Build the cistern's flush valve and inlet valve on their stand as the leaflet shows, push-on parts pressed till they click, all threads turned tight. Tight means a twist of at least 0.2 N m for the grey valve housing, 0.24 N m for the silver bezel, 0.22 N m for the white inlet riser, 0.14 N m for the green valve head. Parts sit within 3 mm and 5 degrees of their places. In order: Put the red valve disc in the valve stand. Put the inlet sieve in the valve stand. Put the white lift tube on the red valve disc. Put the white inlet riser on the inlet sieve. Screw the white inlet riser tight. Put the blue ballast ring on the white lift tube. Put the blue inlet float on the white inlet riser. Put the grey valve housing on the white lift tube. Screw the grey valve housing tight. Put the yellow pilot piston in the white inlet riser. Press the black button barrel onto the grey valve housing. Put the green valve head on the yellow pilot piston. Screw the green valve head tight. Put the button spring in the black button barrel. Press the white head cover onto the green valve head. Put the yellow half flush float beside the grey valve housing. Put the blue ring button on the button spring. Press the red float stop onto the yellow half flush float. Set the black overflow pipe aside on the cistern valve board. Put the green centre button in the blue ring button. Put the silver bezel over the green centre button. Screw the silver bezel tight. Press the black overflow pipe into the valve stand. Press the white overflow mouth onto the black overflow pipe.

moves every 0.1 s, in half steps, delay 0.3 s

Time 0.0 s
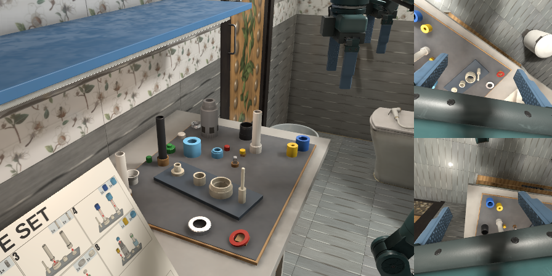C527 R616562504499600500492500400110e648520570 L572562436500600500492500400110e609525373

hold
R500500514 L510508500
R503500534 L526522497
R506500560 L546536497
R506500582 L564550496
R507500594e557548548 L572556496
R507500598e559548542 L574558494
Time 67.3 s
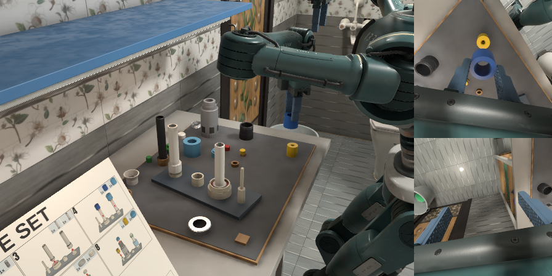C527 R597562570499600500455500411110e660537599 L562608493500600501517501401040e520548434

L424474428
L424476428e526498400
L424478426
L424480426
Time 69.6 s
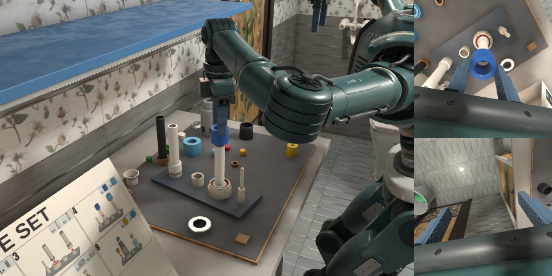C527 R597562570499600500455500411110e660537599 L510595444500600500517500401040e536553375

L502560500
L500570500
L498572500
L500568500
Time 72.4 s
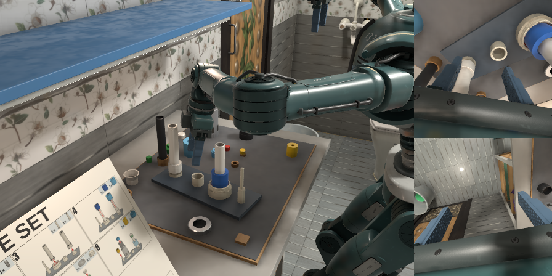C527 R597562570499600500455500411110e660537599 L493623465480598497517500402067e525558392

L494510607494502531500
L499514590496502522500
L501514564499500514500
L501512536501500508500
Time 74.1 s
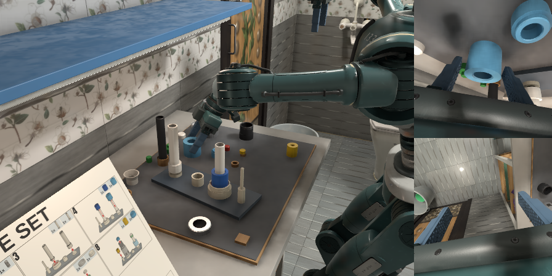C527 R597562570499600500455500411110e660537599 L490636500447585491517500401067e520566433

hold
hold
hold
hold
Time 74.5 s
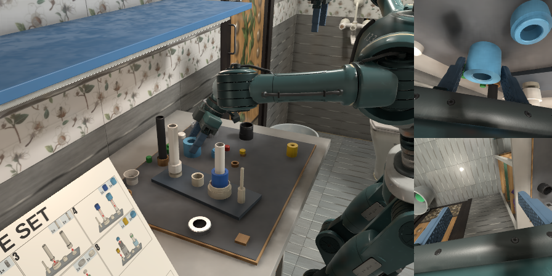C527 R597562570499600500455500411110e660537599 L490636500447585491517500401053e520566433

L500478500
L500454498
L499432492500502500500
L501424484500504500500
L500422474500506500500
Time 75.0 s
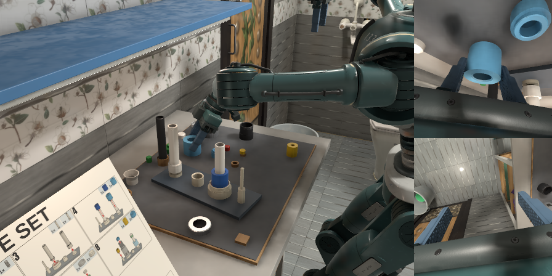C527 R597562570499600500455500411110e660537599 L490633500447585491517500401052e519566433

L497426466500506500500
L493428462500508500500
L491430459500510500500
L486430455500512500500
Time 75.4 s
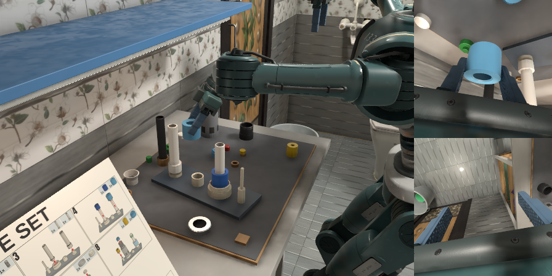C527 R597562570499600500455500411110e660537599 L490617496447584493513500401052e519557427

L482434453500514500500
L480442447500516500500
L479450441500516500500
L477464434500514500500
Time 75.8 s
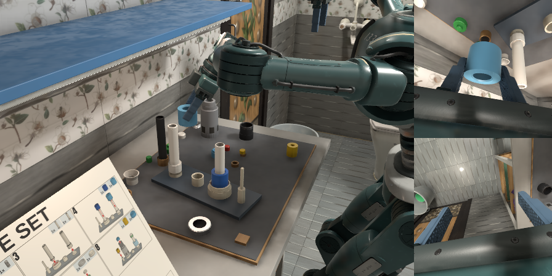C527 R597562570499600500455500411110e660537599 L488602487446584498505501400052e520550414

L475480432500512500500
L475496444500508500500
L481506461500504500500
L491508483498502500500
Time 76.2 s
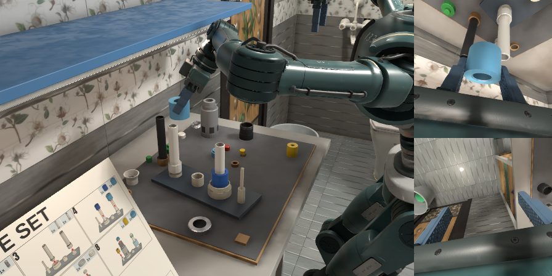C527 R597562570499600500455500411110e660537599 L483593474446584504494501400052e524547399

hold
L500500500
hold
hold
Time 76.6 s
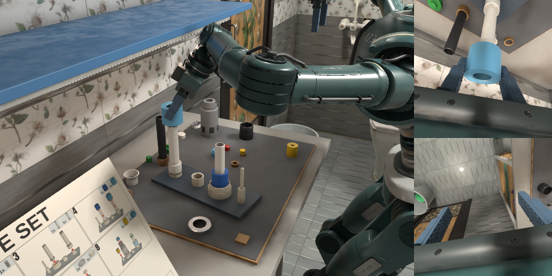C527 R597562570499600500455500411110e660537599 L480593467446584505490500400052e527549390

hold
L498510500
L498520500
L500528500
L500532500
L500546500
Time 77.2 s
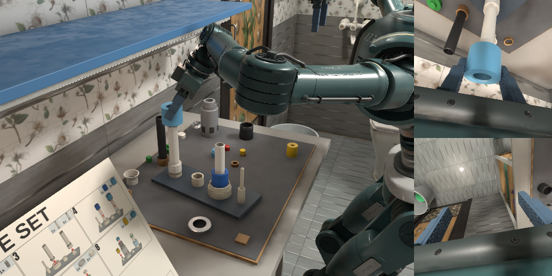C527 R597562570499600500455500411110e660537599 L480594467446584505491500400052e527549390

L500560498e498516500
L500570500e498518498
L500570500
L500568500
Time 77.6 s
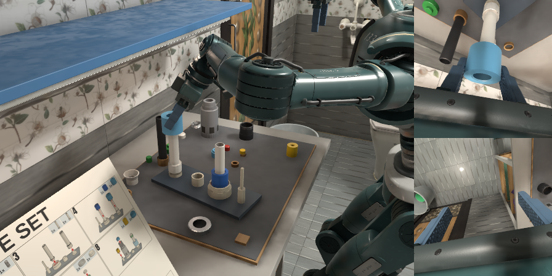C527 R597562570499600500455500411110e660537599 L479601467446584505491500400052e526552391

L500562500
L500546500
L502532500
L500514500
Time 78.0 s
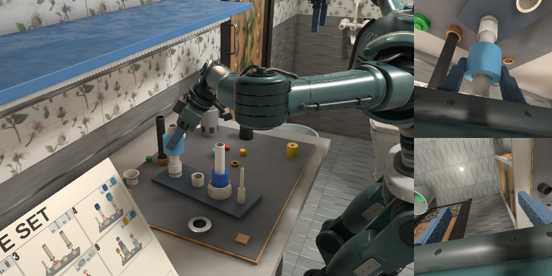C527 R597562570499600500455500411110e660537599 L479616467446584505491500400052e526557391

L500504500
hold
hold
hold
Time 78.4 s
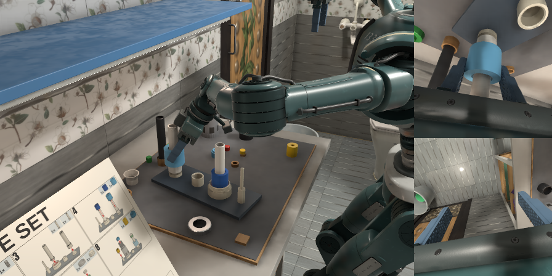C527 R597562570499600500455500411110e660537599 L480624467446584505491500400052e525560392

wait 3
L498500498500500500510
hold
L500500500
hold
L506492502
L516476499
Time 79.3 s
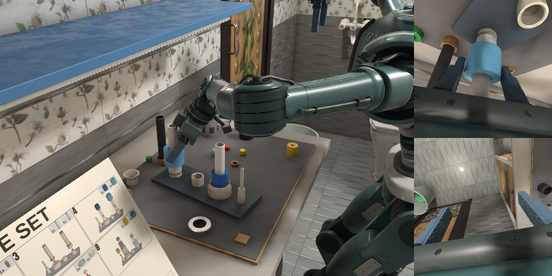C527 R597562570499600500455500411110e660537599 L479624466446584505491500400062e525560392

L528454498
L540438497
L544430497
L542432497
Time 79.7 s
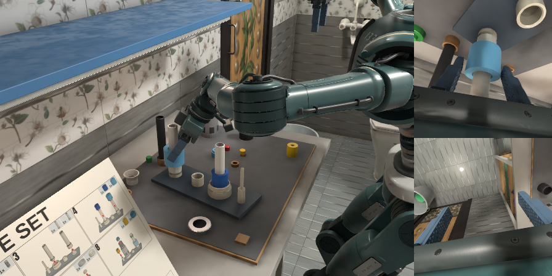C527 R597562570499600500455500411110e660537599 L481621466446584505491500400062e525559391

L536448503500496498500
L529470512500490496500e493478517
L524494530501474492510
L524516552501452486500
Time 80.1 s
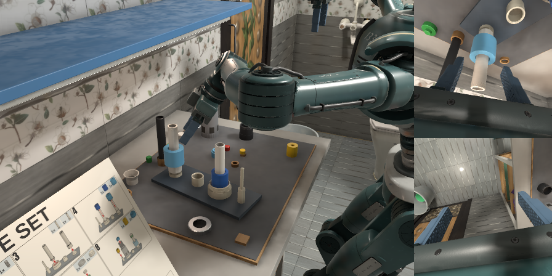C527 R597562570499600500455500411110e660537599 L489607466446584505490500400062e527554388

L527530568503432482500
L528534574506418479500
L530536574510410477500
L530536570514406479500
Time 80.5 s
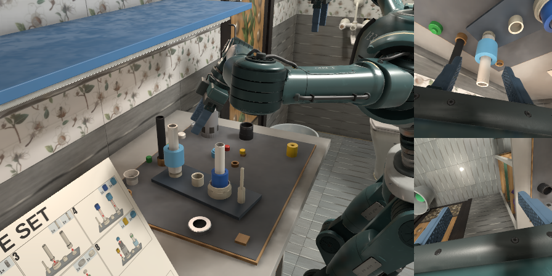C527 R597562570499600501455500411110e660537599 L495605472452587496510501401072e523551399

L528536570519406482500
L524534570521408486500
L522534575523408490500
L522536578526406494500
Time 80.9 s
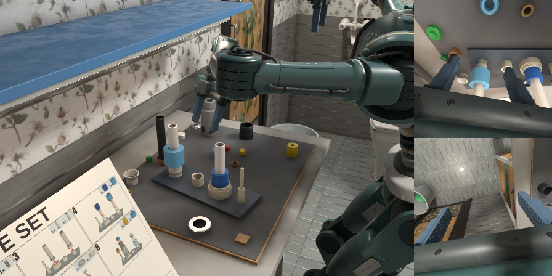C527 R597562570499600501455500411110e660537599 L502612487476595478568500427072e519556424

L521540583524408498500
L519540587524414502500
L516536579520430504500e511522539
L511528561512452505500e511510537
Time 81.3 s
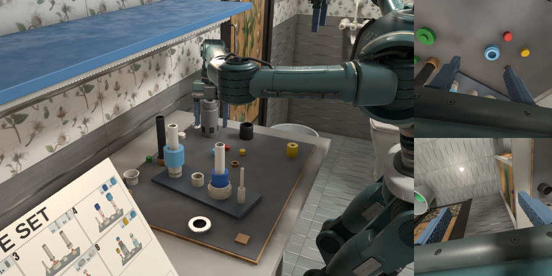C527 R597562570499600501455500411110e660537599 L507620503498599485599500487072e520564437

L507518538506474504500
L503508516504490502500
hold
hold
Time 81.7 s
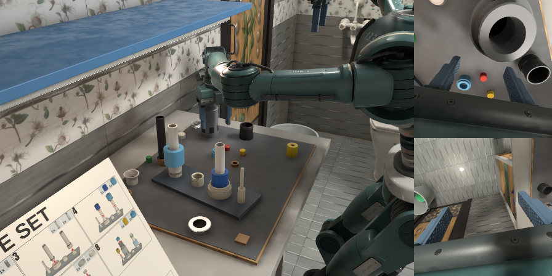C527 R597562570499600500455500411110e660537599 L510627519501600499593500537072e522569446

hold
L493500515
L486500529
L481502542
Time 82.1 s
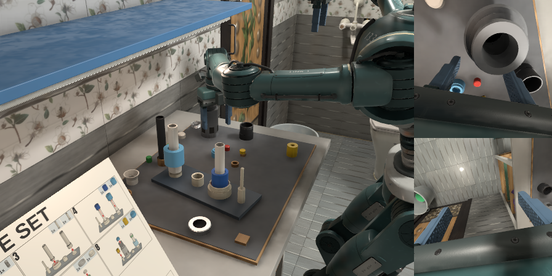C527 R597562570499600500455500411110e660537599 L511629521500600500591500542072e523569447

L480504546
L481504540
L486502531
L491500517
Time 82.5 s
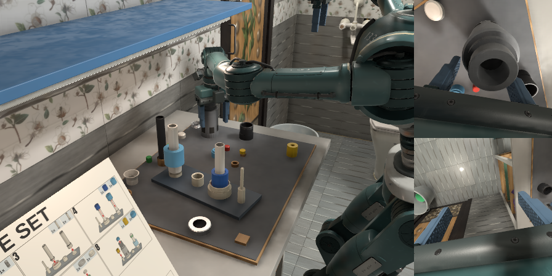C527 R597562570499600500455500411110e660537599 L508629527500600500591500541072e525569453

hold
hold
L500500500500498500483
hold
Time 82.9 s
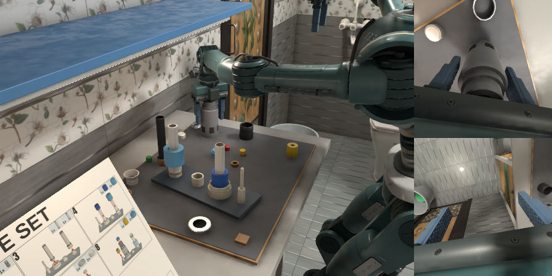C527 R597562570499600500455500411110e660537599 L505629533500600500591500541072e530569462

hold
hold
hold
hold
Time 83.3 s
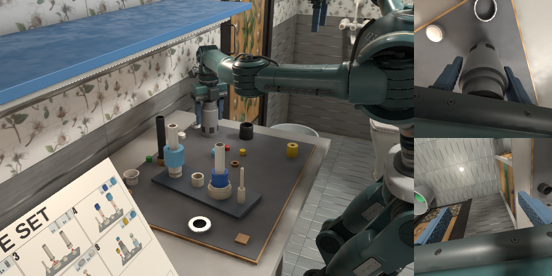C527 R597562570499600500455500411110e660537599 L505629533500600500591500542061e530569462

L502486498500500500496
L506472494500496500500
L518466478500486500500
L533470459500472500500
L540472443500460500500
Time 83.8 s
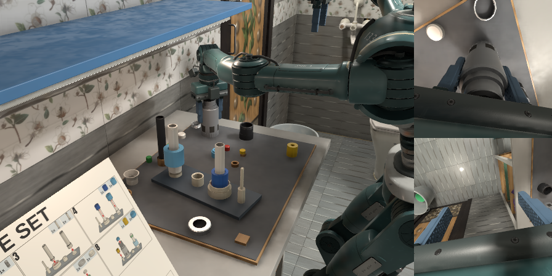C527 R597562570499600500455500411110e660537599 L505627533500600500591500542058e529569462

L543472434500452500500
L541470431500444500500
L537468429498438498500
L530468427498434498500
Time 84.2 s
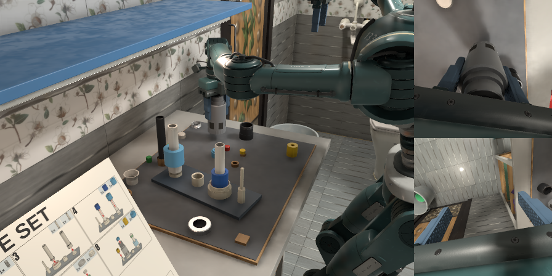C527 R597562570499600500455500411110e660537599 L512621524499600501579500562058e524566451

L522466424500430500500
L514464425500426500500
L508462425500424498500
L502462426500424498500
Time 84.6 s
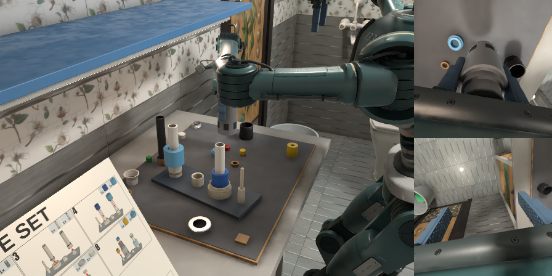C527 R597562570499600500455500411110e660537599 L519615508499600500544500590058e520564435

L496460426500424500500
L492460426498424500500
L488460427500424498500
L484460427500424498500
